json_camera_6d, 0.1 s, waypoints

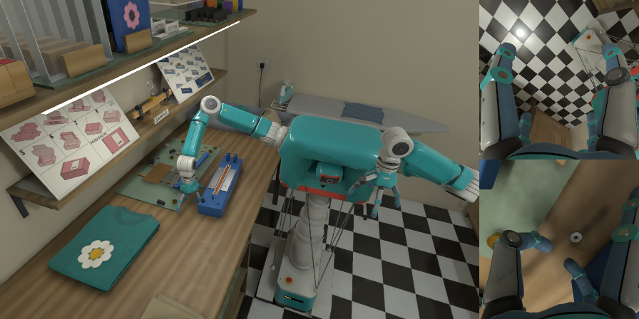R -230 192 1319, -2 81 58, 87 30 -39, 25, tips 0 -20 111, 95 0 110, 0 18 111, -96 0 108. L 427 126 898, -4 82 58, -95 -21 24, 126, tips 0 73 123, 73 0 123, 0 -73 123, -73 0 123. Base. Camera 1773, 4 -81 -58
{"right": {"position": [-0.230, 0.192, 1.319], "rotation": [0.495, -0.497, 0.713, 0.869, 0.302, -0.392], "gripper": 0.025, "thumb": [0.000, -0.020, 0.111], "index": [0.095, 0.000, 0.110], "middle": [0.000, 0.018, 0.111], "ring": [-0.096, 0.000, 0.108]}, "left": {"position": [0.427, 0.126, 0.898], "rotation": [-0.312, 0.539, -0.783, -0.949, -0.208, 0.236], "gripper": 0.126, "thumb": [0.000, 0.073, 0.123], "index": [0.073, 0.000, 0.123], "middle": [0.000, -0.073, 0.123], "ring": [-0.073, 0.000, 0.123]}, "base": [0.000, 0.000, 0.000]}

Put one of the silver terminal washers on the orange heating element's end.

{"right": {"position": [-0.214, 0.195, 1.316], "rotation": [0.475, -0.499, 0.724, 0.879, 0.299, -0.371], "gripper": 0.037, "thumb": [0.000, -0.020, 0.111], "index": [0.096, 0.000, 0.109], "middle": [0.000, 0.031, 0.113], "ring": [-0.096, 0.000, 0.108]}, "left": {"position": [0.429, 0.125, 0.898], "rotation": [-0.313, 0.542, -0.780, -0.949, -0.212, 0.234], "gripper": 0.126, "thumb": [0.000, 0.073, 0.123], "index": [0.073, 0.000, 0.123], "middle": [0.000, -0.073, 0.123], "ring": [-0.073, 0.000, 0.123]}, "base": [0.000, 0.000, 0.001]}
